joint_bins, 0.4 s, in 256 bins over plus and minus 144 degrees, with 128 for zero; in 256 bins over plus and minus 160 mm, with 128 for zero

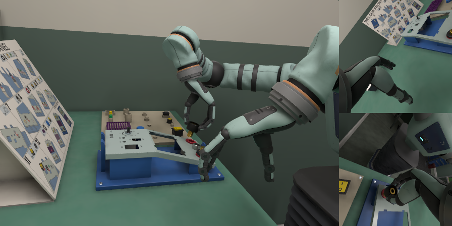R joints 89 57 -44 100 163 -134 -42, 500 -155 81, 26 2 -97, -90 38 -23, 24, tips 13 21 104, 20 58 105, 5 58 105. L joints 121 76 -83 132 98 -87 105, 503 133 103, 0 0 -100, -99 15 0, 81, tips 13 10 103, 17 -88 105, 3 -88 105. Torso joints 102. Base. Camera 661 447 294, -15 -94 -29, -99 13 7

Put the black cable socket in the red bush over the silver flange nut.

130 128 126 129 128 129 125 31 128 128 128 128 128 128 128 128 128 128 128 128 128 128 128 128 255 128 128 128 128 128 128 128 128 128 128 128 128 128
